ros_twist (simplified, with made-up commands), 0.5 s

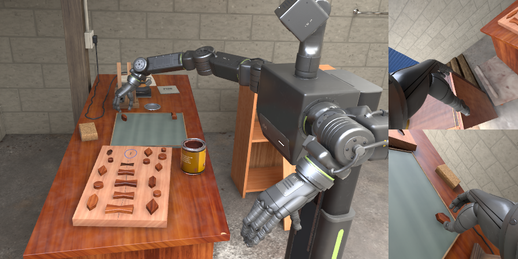R 509 -634 59, 0 0 -100, 97 23 0, 31, tips 13 18 104, 20 61 105, 5 61 106, -8 33 56, -18 32 50. L 353 445 273, 0 0 -100, -100 0 0, 81, tips 13 10 103, 18 -89 104, 3 -90 105, -11 -90 102, -24 -88 86. Base. Camera 640 907 720, -25 -86 -44, -96 26 4

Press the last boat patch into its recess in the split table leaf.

right_twist: {linear: {x: 0.003, y: 0.000, z: -0.053}, angular: {x: -0.01, y: 0.00, z: 0.02}}
right_gripper: {position: 0.031}
right_thumb: {thumb_x: 0.000, thumb_y: 0.000, thumb_z: 0.000}
right_index: {index_x: 0.000, index_y: 0.000, index_z: 0.000}
right_middle: {middle_x: 0.000, middle_y: 0.000, middle_z: 0.000}
right_ring: {ring_x: 0.000, ring_y: 0.000, ring_z: 0.000}
right_little: {little_x: 0.000, little_y: 0.000, little_z: 0.000}
left_twist: {linear: {x: 0.000, y: 0.000, z: 0.000}, angular: {x: 0.00, y: 0.00, z: 0.00}}
left_gripper: {position: 0.081}
left_thumb: {thumb_x: 0.000, thumb_y: 0.000, thumb_z: 0.000}
left_index: {index_x: 0.000, index_y: 0.000, index_z: 0.000}
left_middle: {middle_x: 0.000, middle_y: 0.000, middle_z: 0.000}
left_ring: {ring_x: 0.000, ring_y: 0.000, ring_z: 0.000}
left_little: {little_x: 0.000, little_y: 0.000, little_z: 0.000}
cmd_vel: {linear: {x: 0.000, y: 0.000}, angular: {z: 0.000}}
